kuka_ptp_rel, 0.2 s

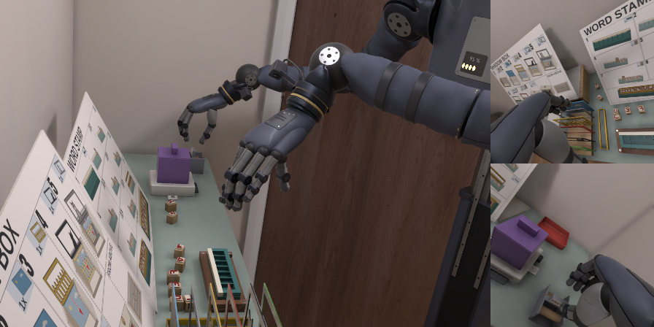R joints -37 39 44 94 53 -41 -3, 314 -661 97, 13 -7 -99, 87 -47 15, 27, tips 15 26 124, 21 68 126, 4 68 125, -13 68 122, -27 70 109. L joints 71 6 -77 80 34 -84 71, 607 -61 238, 0 0 -100, -100 0 0, 96, tips 15 12 123, 21 -106 124, 4 -106 125, -13 -107 122, -28 -104 102. Torso joints 810. Base. Camera 1130 504 564, -62 -71 -35, -78 62 12

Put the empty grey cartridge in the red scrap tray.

R: PTP_REL {A1 0.79, A2 -0.17, A3 -2.42, A4 -3.34, A5 2.17, A6 3.27, A7 -3.65}
R: GRIP(16.6)
R: SET_thumb({thumb_x -0.1, thumb_y 5.0, thumb_z 0.0})
R: SET_index({index_x 0.0, index_y -7.1, index_z 0.0})
R: SET_middle({middle_x 0.0, middle_y -4.9, middle_z 0.0})
R: SET_ring({ring_x 0.0, ring_y -6.1, ring_z 0.0})
R: SET_little({little_x -0.3, little_y -5.1, little_z 0.0})
